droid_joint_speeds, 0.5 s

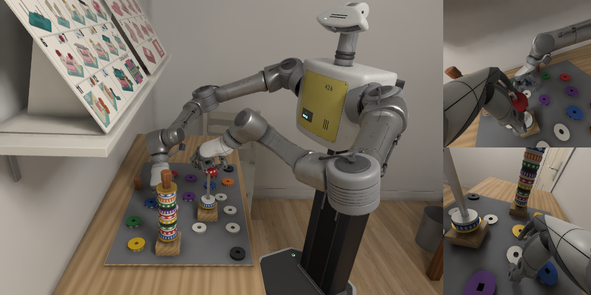R joints 58 41 -66 85 94 -50 -7, 656 -75 902, -31 15 -94, 54 84 -4, 39, tips 13 13 128, 16 89 130, 7 47 80, -11 44 71. L joints 67 50 -75 131 40 -65 93, 550 1 1065, -11 -31 -94, -96 27 2, 30, tips 14 -19 123, 16 -81 124, 7 -48 68, -11 -47 60. Torso joints 812. Base. Camera 882 816 1569, -38 -82 -44, -92 40 5

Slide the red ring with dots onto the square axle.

[0.00, 0.00, 0.00, 0.00, 0.00, 0.00, 0.00, 0.62, 0.000, 0.000, 0.000, 0.000, 0.000, 0.000, 0.000, 0.000, 0.000, 0.000, 0.000, 0.000, -0.30, -0.13, -0.16, -0.22, -0.40, 0.18, -0.02, 0.86, 0.000, 0.002, -0.001, 0.000, 0.000, 0.000, 0.000, 0.000, 0.000, 0.000, 0.000, 0.000, 0.000, 0.000, 0.000, 0.000]
